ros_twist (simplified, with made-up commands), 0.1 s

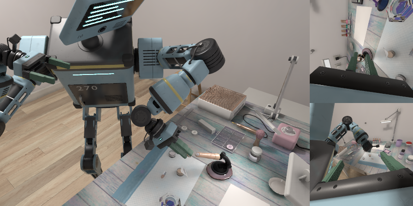R 342 -80 378, 18 95 -26, 98 -18 4, 110. L 514 342 134, 37 74 -57, -43 -40 -80, 23. Camera 1051 170 719, -82 9 -56, 10 100 1

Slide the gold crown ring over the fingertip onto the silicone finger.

right_twist: {linear: {x: 0.000, y: 0.000, z: 0.000}, angular: {x: 0.00, y: 0.00, z: 0.00}}
right_gripper: {position: 0.110}
left_twist: {linear: {x: -0.010, y: 0.014, z: -0.010}, angular: {x: 0.00, y: 0.00, z: 0.00}}
left_gripper: {position: 0.017}
